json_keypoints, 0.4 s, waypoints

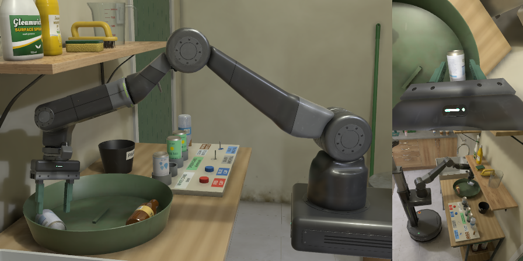R 755 189 82, 0 27 -96, 66 72 21, 57. Base. Camera 189 1131 538, 20 -95 -24, -98 -21 -1
{"arm": {"points": [754.8, 156.6, 197.9, 729.2, 161.5, 74.5, 780.2, 217.4, 90.4]}, "base": [0.0, 0.0, 0.000]}

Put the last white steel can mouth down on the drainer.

{"arm": {"points": [776.1, 142.9, 147.2, 750.5, 147.9, 23.8, 801.5, 203.7, 39.7]}, "base": [0.0, -0.1, 0.000]}
